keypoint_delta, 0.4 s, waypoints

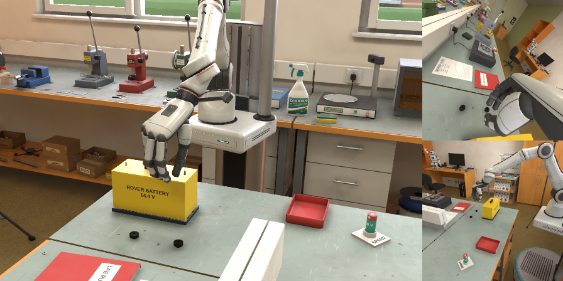R -98 502 1166, 0 100 -2, -69 -1 -72, 19, tips 22 48 175, 33 88 177, 9 88 177, -14 57 92, -31 56 83. Base. Camera 686, 1 33 94, 100 -2 0

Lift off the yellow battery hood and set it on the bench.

R443478627488500517513500489t499496501i500501501m500502501r500500502l501500501 B500500500
